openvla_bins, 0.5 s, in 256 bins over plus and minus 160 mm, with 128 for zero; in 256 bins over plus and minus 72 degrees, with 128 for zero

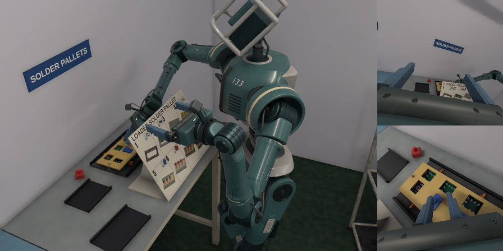R -277 63 1685, -59 78 20, -37 -49 79, 29. L -62 -23 1009, -77 -26 58, 62 -52 58, 110. Base. Camera 1041, -4 -84 -55

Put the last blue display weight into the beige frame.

151 89 174 115 108 145 76 128 128 128 128 128 128 255 128 128 128
